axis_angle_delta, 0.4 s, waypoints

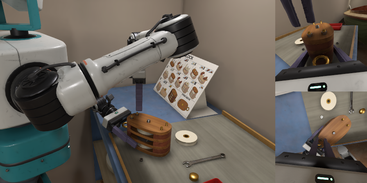R 452 -19 157, 1 0 -100, -63 -78 0, 23. L 438 -60 34, 25 -92 -31, -96 -26 0, 98. Base. Camera -59 -652 552, 58 72 -38, 79 -62 1

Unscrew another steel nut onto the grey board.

right position: -0.7 0.4 0.0; rotation: 0.07 0.09 -0.99 5.9
left position: 0.0 0.0 0.1; rotation: -0.66 -0.46 0.59 0.2; gripper: 8.8
